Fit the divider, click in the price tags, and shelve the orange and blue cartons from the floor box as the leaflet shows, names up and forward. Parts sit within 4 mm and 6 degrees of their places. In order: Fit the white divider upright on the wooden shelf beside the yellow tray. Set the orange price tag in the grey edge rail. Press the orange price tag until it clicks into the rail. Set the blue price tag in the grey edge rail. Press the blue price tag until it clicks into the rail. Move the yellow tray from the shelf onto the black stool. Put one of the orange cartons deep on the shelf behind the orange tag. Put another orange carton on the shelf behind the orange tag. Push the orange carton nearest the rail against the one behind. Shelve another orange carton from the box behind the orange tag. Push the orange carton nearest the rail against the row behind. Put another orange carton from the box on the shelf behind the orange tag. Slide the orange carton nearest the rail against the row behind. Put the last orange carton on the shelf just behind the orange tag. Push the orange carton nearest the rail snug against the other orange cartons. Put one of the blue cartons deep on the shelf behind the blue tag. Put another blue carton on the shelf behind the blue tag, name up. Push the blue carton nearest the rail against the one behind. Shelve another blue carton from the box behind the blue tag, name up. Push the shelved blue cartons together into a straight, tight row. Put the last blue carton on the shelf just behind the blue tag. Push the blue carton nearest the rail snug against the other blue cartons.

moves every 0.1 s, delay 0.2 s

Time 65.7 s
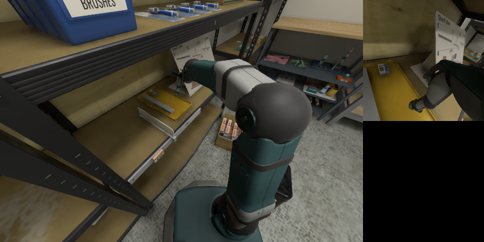C549 R490602405469595508507493600047t515504624i515589626m506544574e535536288 E501549

R477502509502486490500
R484502506501491494500
hold
hold
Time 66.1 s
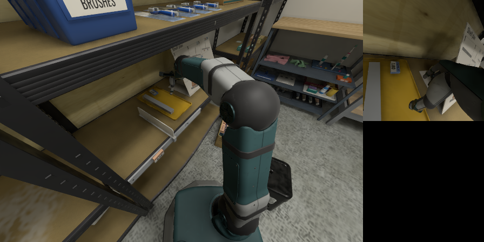C549 R483603409479598506489492599047t515504624i515589626m506544574e531539295 E501549

hold
R490501504501494496500
R480502508502487492500
R474503510502485490500
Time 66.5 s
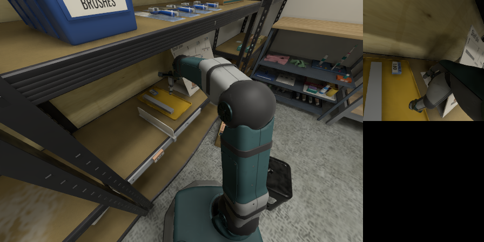C549 R480603410483598506483491598047t515504624i515589626m506544574e530540297 E501549

R475503510503485490500
R475504510503484490500
R474503510503484490500
R474503510503485490500
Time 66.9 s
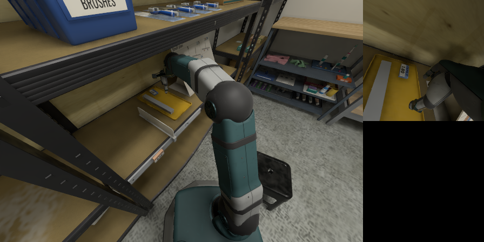C549 R470604414497600507459492591047t515504624i515589626m506544574e524545304 E501549

R474503509503485490500
R475503509503485490500
R475504509503485491500
R477504509503486491500
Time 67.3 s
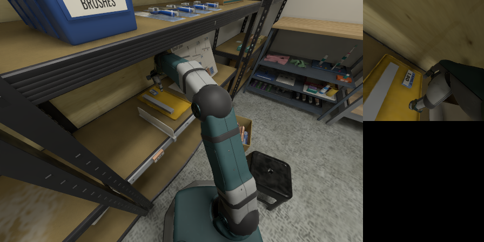C549 R461606418508599511441496581047t515504624i515589626m506544574e517553312 E501549

R480503507503488493500
R488502504502493496500
hold
hold
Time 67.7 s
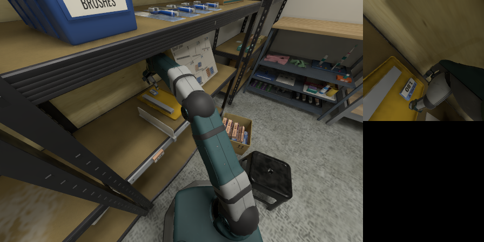C549 R454607421516597516428500570047t515504624i515589626m506544574e512561318 E501549

hold
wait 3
R500509499
R499518499500499500500
R499520499
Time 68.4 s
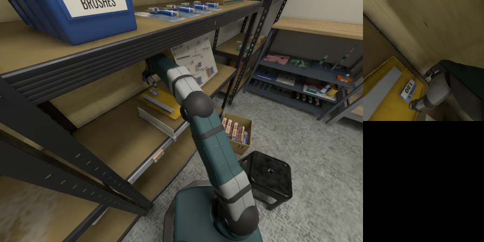C549 R453607421516597517428500570047t515504624i515589626m506544574e511561318 E501549

R500517499
R500514499
R500513500
R500508500500500500500
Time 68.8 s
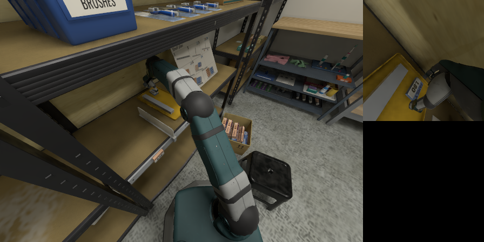C549 R453615421516597517428500569047t515504624i515589626m506544574e511561318 E501549

hold
hold
Rt500504500i500497500
hold
Rt500504500
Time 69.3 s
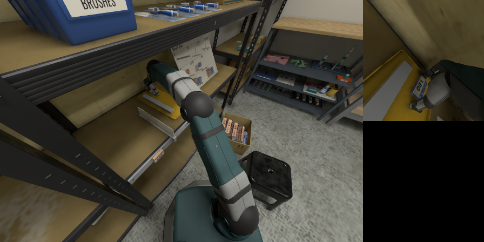C549 R453618421516597517428500569046t515505624i515588626m506544574e511561318 E501549

Rt500504500i500497500
Rt500504500i500497500
Ri500497500
Rt500504500i500496500
Ri500496500
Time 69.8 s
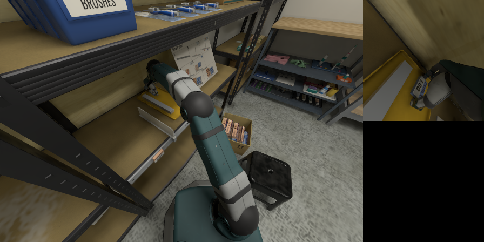C549 R453618421516597517428500569038t515511624i515584626m506544574e511561318 E501549

Rt500499500i500500499
Rt500502500i500497500m500500499
Rt500503500m500500497
R500501499502497498500t500504500i500496500
R501502499505493497500t501504500m500500497
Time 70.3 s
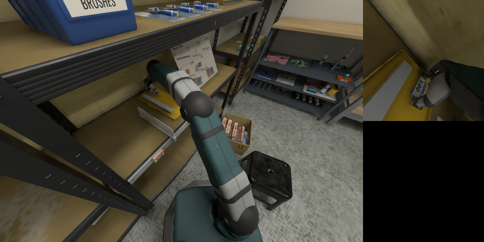C549 R453618421516597517428500569036t515511625i515582626m506544573e511561318 E501549

R501502498507490495500m500500497
R502502498508489494500
R502502498508489494500t500504500m500500498
R502501498508489494500i501496500
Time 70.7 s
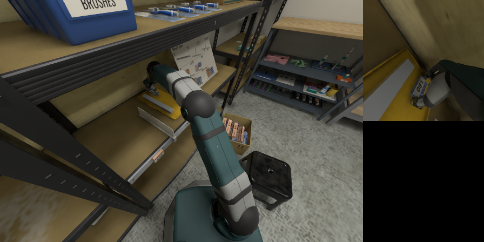C549 R454618421519595526420499561036t515512625i515582625m506544570e512558315 E501549

R501502497509490494500
R502502497510490495500
R502502498510490495500
R502501498511491495500
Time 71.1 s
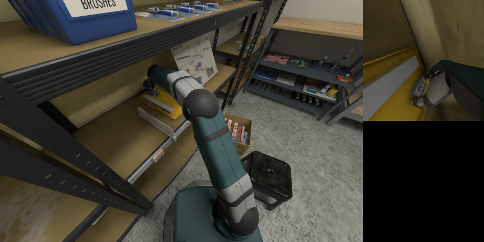C549 R454619420522587544411499546035t515512625i515582625m506544568e514555312 E501549

R503502498511491495500
R503502498511492495500
R503502498511493496500
R503501498511494497500
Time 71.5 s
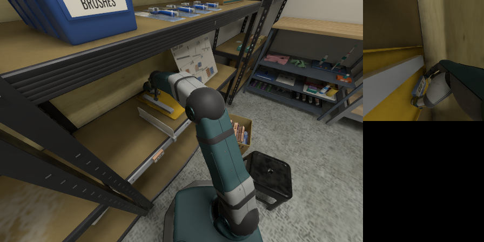C549 R455619420521577560406500533035t515512625i515582625m506544568e515551308 E501549

R502501499507496498500
hold
hold
Rt500503500i500497500
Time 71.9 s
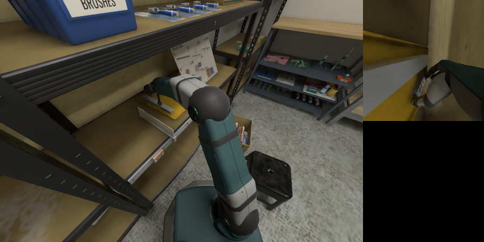C549 R456619420520569569404500528035t515512625i515582625m506544568e516549307 E501549

Rt500501500i500499500
Rt500499500i500501500
Rt500497500i500503500
R500499500t500495500i500505500
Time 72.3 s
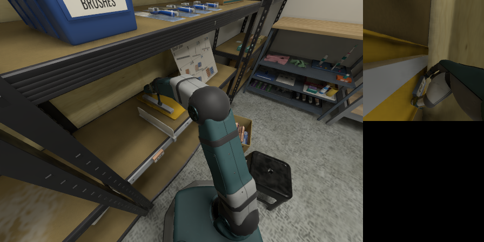C549 R456619420520570569404500528037t515511625i515583625m506544568e516550307 E501549

R500499500t500494500i500505500m500500503
Rm500500504
Rm500500505
hold
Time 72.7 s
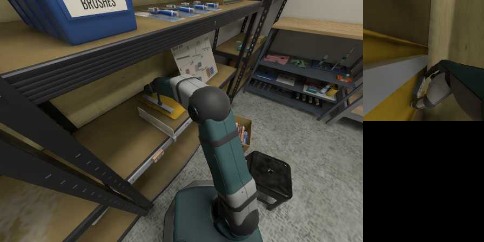C549 R456619420520570569404500528045t515506625i515588625m506543571e516549307 E501549

R500499500
R500497500m500500501
R500486500
R500477500499502502500t500505500i500494500
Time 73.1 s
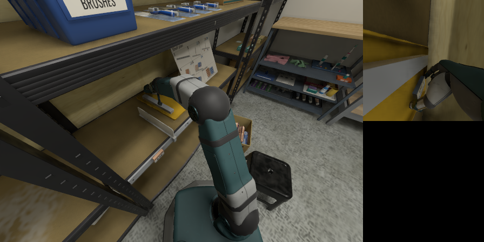C549 R456618420520570569404500528046t515505625i515588625m506544574e516549306 E501549

R501478500496505506500t500511500i500489500
R501486502493509510500
R501492502492511512500t500502500i500497500m500500499
R501497502492511512500t500501500i500498500m500500501
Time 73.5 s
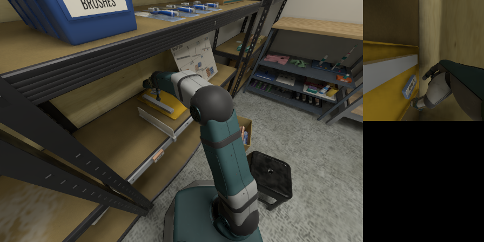C549 R456610420518575564406494535033t515513625i515579625m506543574e517548305 E501549

R501498501493511513500t500502500m500500501
R501498501493511513500m500500501
R501498501492511513500i500497500m500500499
R501499502492511512500i500499500m500500499
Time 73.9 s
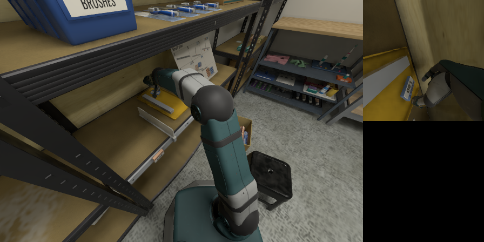C549 R456609420512586550417480553030t515516625i515577625m506543575e518548306 E501549

R501498502493511513500i500501500
R502498501493511513500i500501500
R502499501493511513500
R502499501492511512500
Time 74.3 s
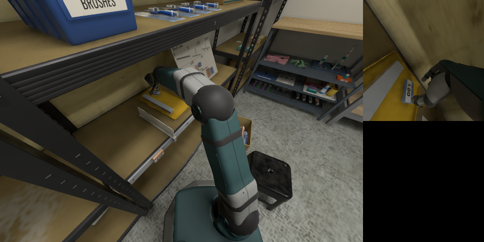C549 R456609420502592539432472568029t515516625i515577626m506543574e519548306 E501549

R502499501492511512500
R502499501493511513500
R502499501493511513500
R502498501493511513500
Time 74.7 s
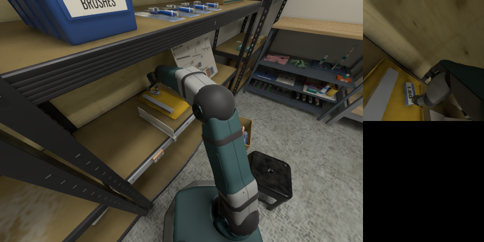C549 R457609420492595530448470580029t515516625i515577626m506543574e519548307 E501549

R502498502493511513500
R502499501493511513500
R502500501493511513500
R502499501493511513500
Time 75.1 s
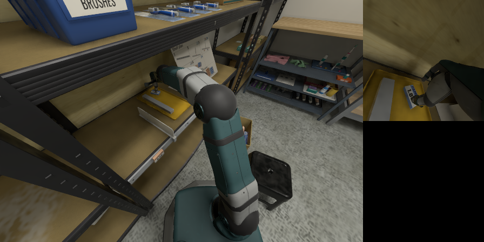C549 R457608420478595523468471590029t515516625i515577626m506543574e520548307 E501549

R502499501493511513500
R503499501493511513500
R503499501493511513500
R502500500493511513500
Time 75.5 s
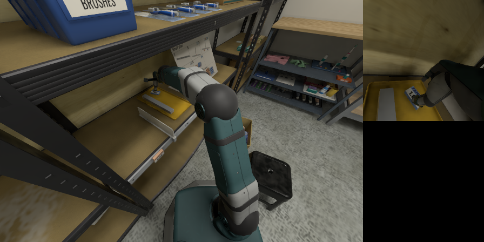C549 R457608421463591518490477597029t515516625i515577626m506543574e521548307 E501549

R502500500493511513500
R502500500493511513500
R502500500493511513500
R502500500493511513500
